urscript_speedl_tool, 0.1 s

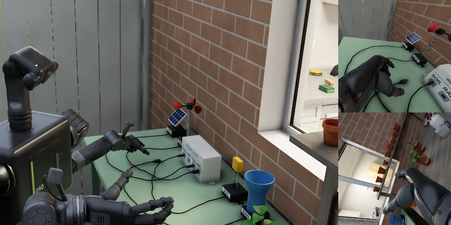R -28 489 837, 66 -16 73, 74 23 -63, 96, tips 15 -12 123, 21 106 124, 4 106 125, -13 107 122, -28 104 102. L -83 903 1902, 77 60 24, 29 0 -96, 49, tips 15 -3 125, 15 -90 125, 6 -44 74, -10 -40 66, -21 -39 60. Base. Camera 984, 1 35 94, 100 -3 0

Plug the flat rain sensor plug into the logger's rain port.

speedl(in_tool([0.000, 0.000, 0.000, 0.00, 0.00, 0.00]), a=5) # right
rq_move(0) # right
set_thumb([0.000, 0.000, 0.000]) # right
set_index([0.000, 0.000, 0.000]) # right
set_middle([0.000, 0.000, 0.000]) # right
set_ring([0.000, 0.000, 0.000]) # right
set_little([0.000, 0.000, 0.000]) # right
speedl(in_tool([0.014, -0.005, 0.041, 0.04, -0.15, -0.05]), a=5) # left
rq_move(159) # left
set_thumb([0.001, -0.042, 0.001]) # left
set_index([0.001, 0.048, 0.001]) # left
set_middle([0.000, 0.000, 0.000]) # left
set_ring([0.000, 0.000, 0.000]) # left
set_little([0.000, 0.000, 0.000]) # left
set_base([0.000, 0.000, 0.00])
